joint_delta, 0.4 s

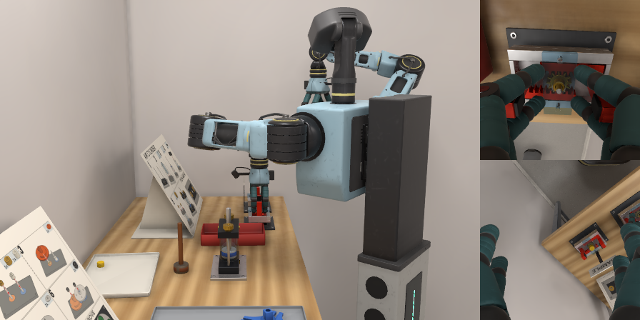R joints 14 120 14 117 -50 100 120, 331 -341 342, 0 0 -100, 0 100 0, 112, tips 19 -66 131, 19 66 131, -19 66 131, -19 -66 131. L joints 90 2 -102 89 -90 79 38, 390 -79 59, 0 1 -100, 66 -75 -1, 26, tips 18 20 130, 19 -22 131, -19 -23 131, -19 19 130. Torso joints 709. Base. Camera -569 1172 522, 63 -76 -19, -77 -64 -1

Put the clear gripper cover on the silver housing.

R499501501500501500500500 L499501499501499499500503t500502500i500498500m500498500r500502500 B500500500
